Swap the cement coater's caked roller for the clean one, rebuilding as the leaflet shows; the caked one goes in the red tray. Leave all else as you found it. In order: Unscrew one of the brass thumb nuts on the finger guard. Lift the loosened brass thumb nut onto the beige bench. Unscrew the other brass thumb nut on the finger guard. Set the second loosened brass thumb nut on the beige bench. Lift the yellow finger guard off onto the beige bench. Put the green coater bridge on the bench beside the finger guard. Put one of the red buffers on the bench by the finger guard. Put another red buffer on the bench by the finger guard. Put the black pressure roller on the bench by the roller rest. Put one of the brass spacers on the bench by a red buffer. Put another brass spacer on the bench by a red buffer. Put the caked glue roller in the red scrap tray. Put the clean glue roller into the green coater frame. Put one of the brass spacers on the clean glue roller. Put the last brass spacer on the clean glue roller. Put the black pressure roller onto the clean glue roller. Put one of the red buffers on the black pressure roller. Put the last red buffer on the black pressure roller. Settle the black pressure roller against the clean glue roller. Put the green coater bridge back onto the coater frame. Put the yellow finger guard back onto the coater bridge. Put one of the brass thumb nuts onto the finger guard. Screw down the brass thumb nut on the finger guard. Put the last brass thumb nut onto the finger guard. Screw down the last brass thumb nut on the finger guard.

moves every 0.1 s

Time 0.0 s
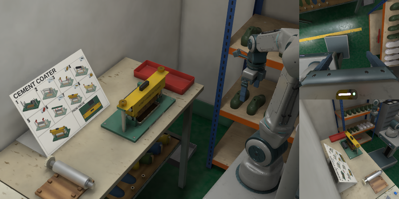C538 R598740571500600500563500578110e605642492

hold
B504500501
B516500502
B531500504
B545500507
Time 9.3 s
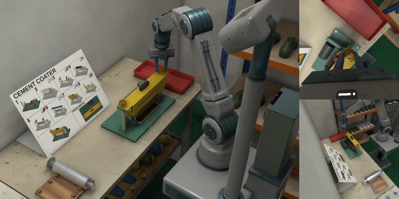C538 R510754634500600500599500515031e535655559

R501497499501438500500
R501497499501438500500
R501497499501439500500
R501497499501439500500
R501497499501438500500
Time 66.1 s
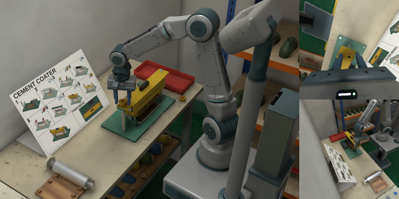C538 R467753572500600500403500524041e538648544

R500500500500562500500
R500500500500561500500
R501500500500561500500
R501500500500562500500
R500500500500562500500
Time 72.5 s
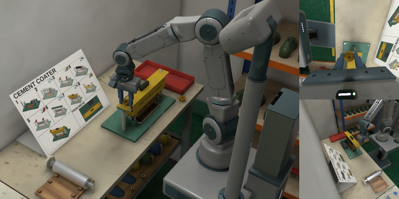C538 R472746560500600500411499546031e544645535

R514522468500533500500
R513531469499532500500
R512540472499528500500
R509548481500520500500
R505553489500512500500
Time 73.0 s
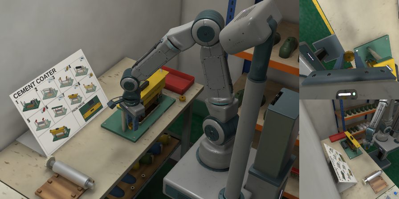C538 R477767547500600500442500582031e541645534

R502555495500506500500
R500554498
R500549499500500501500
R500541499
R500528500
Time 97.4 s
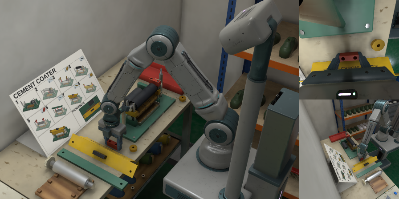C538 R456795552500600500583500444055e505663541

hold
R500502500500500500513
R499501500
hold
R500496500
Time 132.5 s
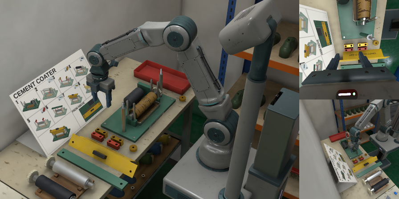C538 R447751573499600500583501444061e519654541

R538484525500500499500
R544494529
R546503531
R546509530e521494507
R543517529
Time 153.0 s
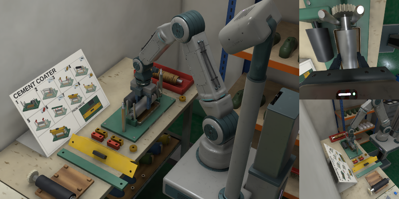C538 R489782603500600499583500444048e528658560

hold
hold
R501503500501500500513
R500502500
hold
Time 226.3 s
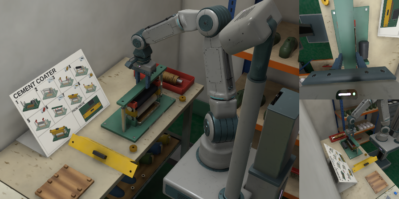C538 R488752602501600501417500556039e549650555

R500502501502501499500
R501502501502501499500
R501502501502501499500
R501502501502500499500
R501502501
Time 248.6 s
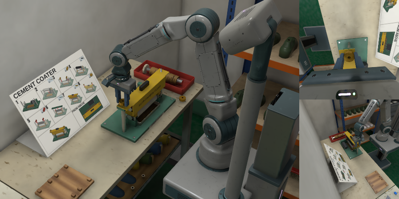C538 R467753572500600500418500557031e538648545

R500501500500557500500
R500501499500557500500
R500501499500557500500
R500501499500558500500
R500501499500558500500
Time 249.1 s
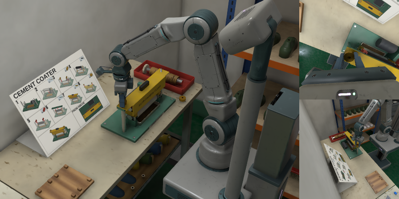C538 R467753572500600500517500598031e536648541

R500501499500557500500
R500501499500557500500
R500501499500557500500
R500501499500557500500
R500501499500557500500
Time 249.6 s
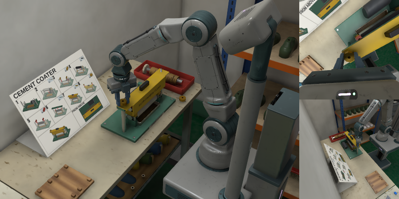C538 R467753572500600500593500536031e534648538

R500502499500558500500
R500502499500558500500
R500502499500557500500
R500502499500557500500
R500502499500557500500
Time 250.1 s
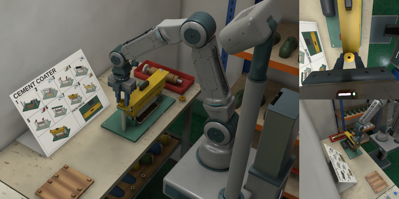C538 R467753572500600500579500438031e533647535

R500502499500557500500
R500502499500557500500
R500502499500557500500
R500502499500554500500
R500502499500535500500
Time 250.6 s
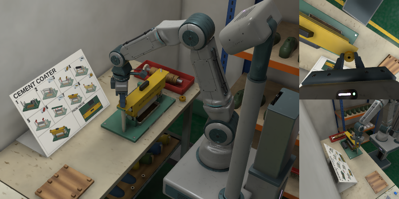C538 R467753572500600500500500400031e532647532

hold
hold
hold
R500500500
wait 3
R500501499500494500510
R500502499500485500500
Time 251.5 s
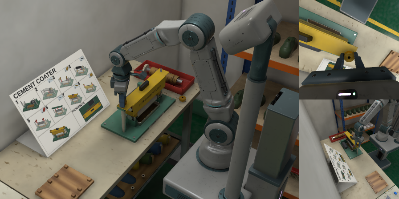C538 R467753572500600500492500400040e531647532

R500502500500467500500
R500500500500449500500
R500499500500440500500
R500500500500439500500
R500500500500439500500
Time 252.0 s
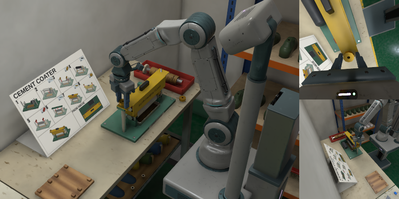C538 R467753571500600500571501429041e532647534

R500500500500438500500
R500500500500438500500
R500500500500438500500
R500500500500439500500
R500500500500439500500
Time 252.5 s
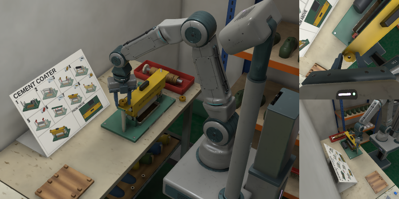C538 R467753571499600500597500522041e534647537

R500500501500438499500
R500500501500438499500
R500500500500439500500
R500500500500439500500
R500500500500438500500
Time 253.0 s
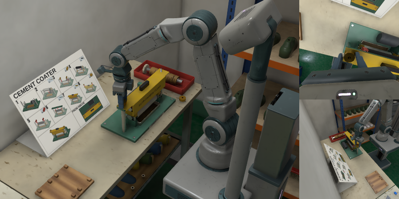C538 R467753571500600500523500597041e535648540

R500500500500438500500
R500500500500438500500e505501510
R500500500500439500500
R500500501500439500500
R500499499500438500500
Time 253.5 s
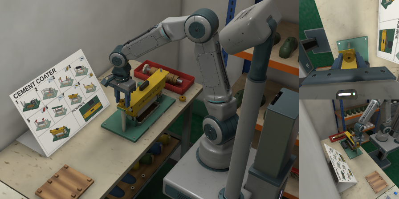C538 R467754572500600500415500553041e537648544

R500499499500438500500
R500500500500439500500
R500500501500439500500
R500500500500442500500
R500500500500463500500
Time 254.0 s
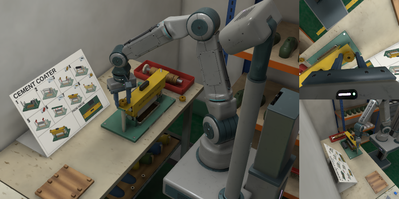C538 R467753571500600500414500448041e539649549

R500500500500487500484
R500500500500504500500
R500500499500515500500
R500500499500534500500
R500500499500551501493
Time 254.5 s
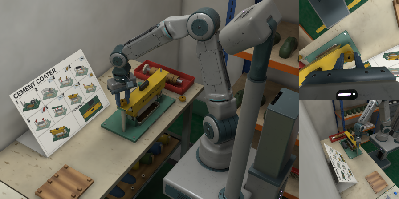C538 R467753572500600500409500459031e539649548

R500500499500560500500
R500500499500562500500
R500500499500562501500
R500500499500562500500
R500500499500562500500
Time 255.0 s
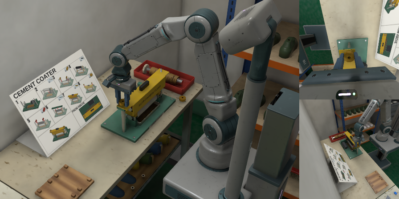C538 R467753572500600500423500564031e537648543

R500500499500562500500
R500500499500561500500
R500500499500561500500
R500501499501562500500
R500501499501562500500
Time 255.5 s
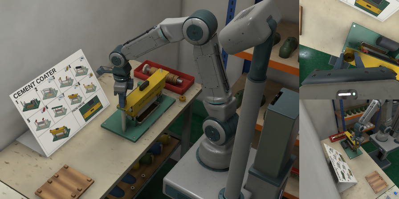C538 R467753572500600500513500599031e535648539

R500501499500562500500
R500501499500561500500
R500501499500561500500
R500501499500562500500
R500501499500562500500
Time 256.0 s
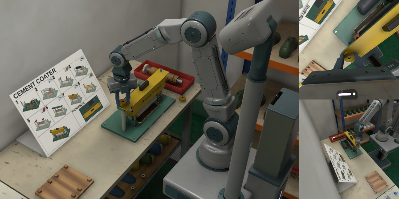C538 R467753572500600500598500521031e533648536

R500501499500562500500
R500501499500562500500
R500501499500561500500
R500501499500561500500
R500501499500562500500
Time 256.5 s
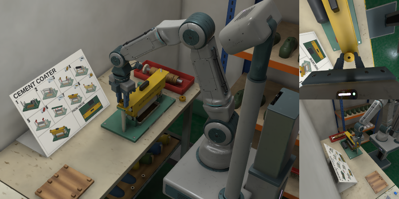C538 R467753572500600501561501421031e532648533

R500501499500562500500
R500501499500557500500
R500501499499537500500
hold
hold
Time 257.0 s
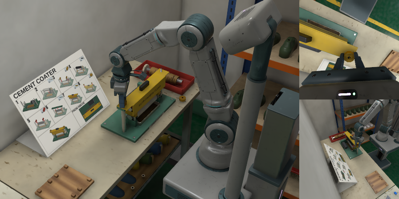C538 R467753572500600501488501401031e531648531

R500501499500500500500
hold
hold
R500500500500500500500
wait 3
R500500499500493500510
R500501499500483500500
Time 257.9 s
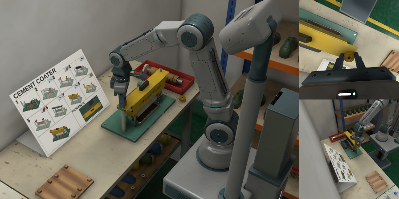C538 R467753572500600501488501401034e531648531

R500501500500466500500
R500500501500449500500
R500500500500440500500
R500500500500438500500
R500500500500438500500
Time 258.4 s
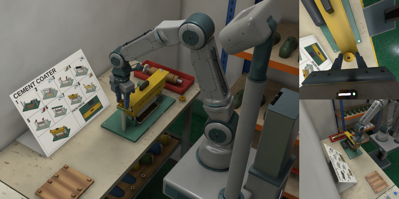C538 R467754571500600501571501429041e532648533

R500499501500439500500
R500499500500439499500
R500500500500438499500
R500501500500438500500
R501500500500439500500
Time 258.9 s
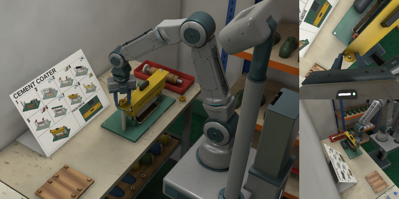C538 R467754571500600501597500523041e533648536

R501499500500439500500
R500500500500438500500
R500500500500438500500
R500500500500439499500
R500500500500439499500
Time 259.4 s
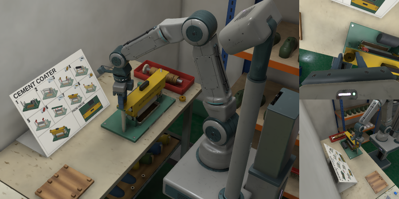C538 R467754571500600500511500599041e535648539

R499500500500438500500
R500500500500438500500
R501500500500438500500
R500500500500439500500
R500500501500439500500e505502511
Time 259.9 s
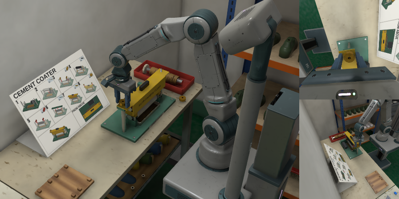C538 R467754571500600500415500553041e536648542

R500500500500438500500
R500500500500438500500
R500500500500439500500
R500500500500443500500
R500500500500463500500
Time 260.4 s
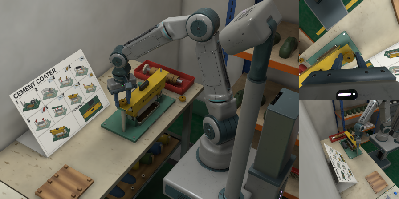C538 R467754571500600500410500457041e539649547

R500500500500487500484
R500500500500504500500
R500500500500515500500
R500499500500534500500
R500500500500551500500
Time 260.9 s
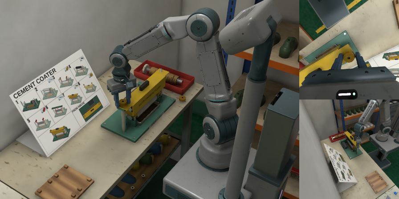C538 R467754571500600500408500460041e538649547

R500500500500560500500
R500500500500561500500
R500500500500561500500
R500500500500562500500
R500501500500562500500
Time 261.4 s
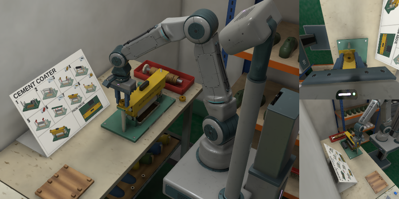C538 R467754571500600500423500564033e536648542

R500501500500562500500
R500501500500562500500
R500501500500561500500
R500501499500561500500
R500501499500562500500
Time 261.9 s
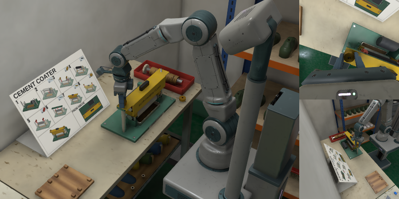C538 R467754572500600500524500597033e534648539

R500501499500562500500
R500501499500562500500
R500501499500561500500
R500501499500561500500
R500501499500562500500
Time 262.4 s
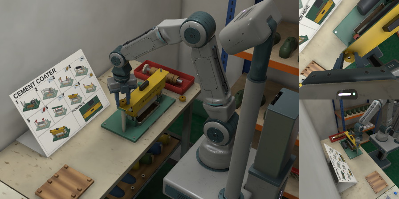C538 R467754572500600500595500532033e533648536

R500501499500562500500
R500501499500561500500
R500501499500561500500
R500501499500562500500
R499501499500562500500
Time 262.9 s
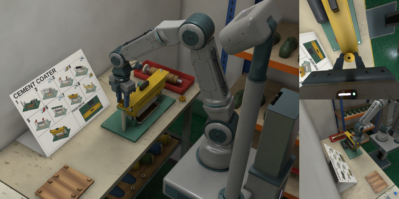C538 R467754572500600501561501421033e531648533

R499501499500562500500
R499501499500557500500
R499501499500536500500
R499501499500514500500
hold
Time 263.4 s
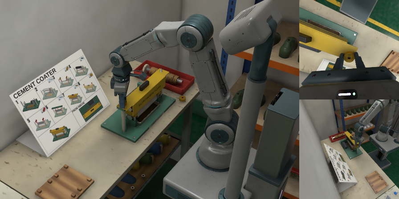C538 R468754572500600501488501401033e530648531

hold
R500500500500500500500
hold
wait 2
R499501499500493500510
R499501499500484500508
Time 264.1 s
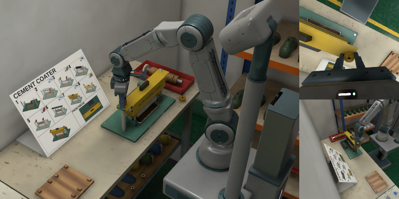C538 R467754571500600501494501400041e530648531

R499501499500466500500
R500500500500449500500
R500500501500440500500
R500500501500438500500
R500500500500438500500
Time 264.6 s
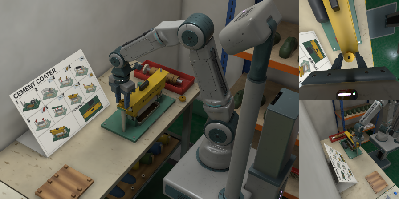C538 R467754571500600501578501438041e531648533

R500499500500438500500
R500499500500438500500
R500500500500439500500
R501500500500439499500
R501500500500438499500
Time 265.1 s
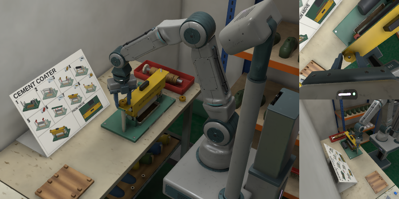C538 R467754571500600501590500543041e533648535

R500500500500438500500
R500500500500439500500
R500500500500439500500
R500500500500438500500
R500500501500438500500
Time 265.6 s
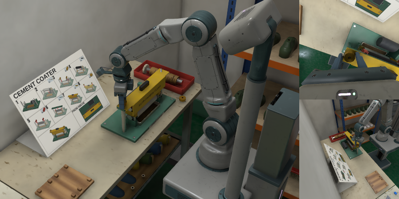C538 R467754571500600500500500600041e534648538

R500500500500438500500
R500500500500439500500
R500500500500439500500
R500500500500438500500
R500500500500438500500
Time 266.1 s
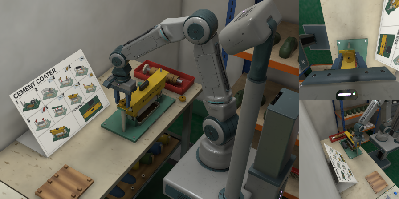C538 R467754571500600500415500553041e536648542

R500500500501439500500
R500500500501439500500
R500500500500438500500e505502512
R500500501500442500500
R501499501500464500500
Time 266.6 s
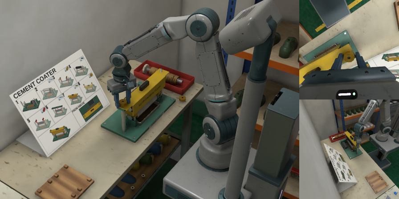C538 R467754572500600500414500448041e538649547

R500500499500487500484
R500500500500504500500
R499500500500515500500
R499500500500534500500
R499500500500551500500
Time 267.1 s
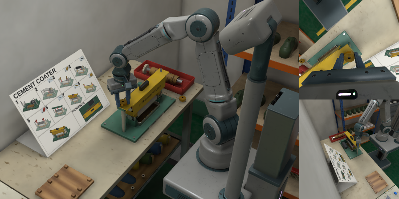C538 R467754571500600500409500459033e538649546

R500500500500560500500
R500501500500562500500
R500501500500562500500
R500501500500562500500
R500501500500562501500
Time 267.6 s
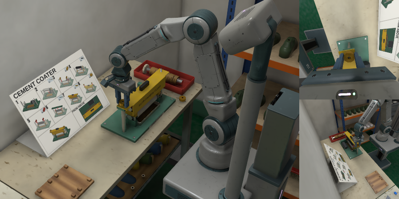C538 R467754572500600500423500564033e536648542

R500501500500562501500
R500501500500562500500
R500501499500561500500
R500501499500561500500
R500501499500562500500
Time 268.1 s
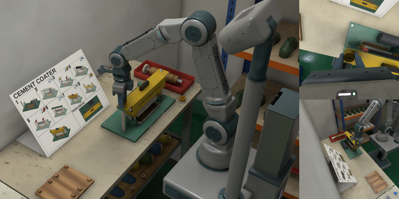C538 R467754572500600500534500594033e534648538

R500501499500562500500
R500501499500562500500
R500501499501561500500
R500501499500561500500
R500501499500562500500
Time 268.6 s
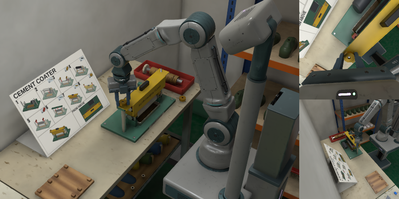C538 R467754572500600500600500510033e532648535

R500501499500562500500
R500501499500561500500
R500501499500561500500
R500501499500562500500
R500501499500562500500
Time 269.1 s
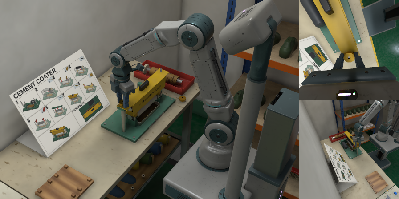C538 R467754572500600500552501414033e531648532

R499501499500562500500
R499501499500557500500
R499501499500536500500
R499501499500514500500
hold
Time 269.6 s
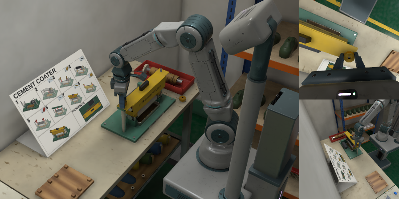C538 R467754572500600501488501401033e530648530

hold
R500500500500500500500
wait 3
R499501499500493500510
R499501499500484500508
R500501500500466500500
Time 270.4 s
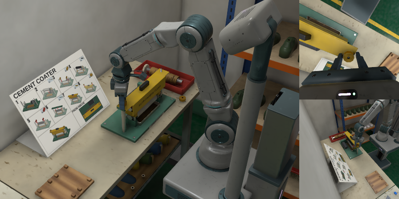C538 R467754571500600501498501400041e530648530

R500500501500449500500
R500500500500440500500
R500500499500438500500
R500500500500438500500
R500499501500438500500
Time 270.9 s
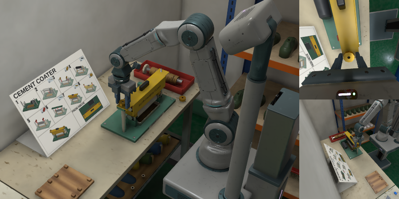C538 R467754571500600500585501447041e531648533

R500499500500439500500
R500500500500439500500
R501500500500438500500
R500500500500438499500
R500500500500438500500
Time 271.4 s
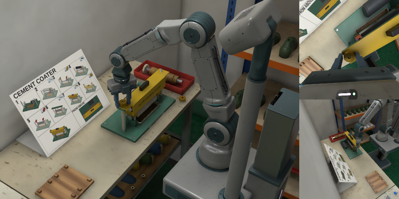C538 R467754571500600500585500553041e533648536

R500500500500439500500
R500500500500439500500
R500500500500438500500
R500500500500438500500
R500500500500439500500
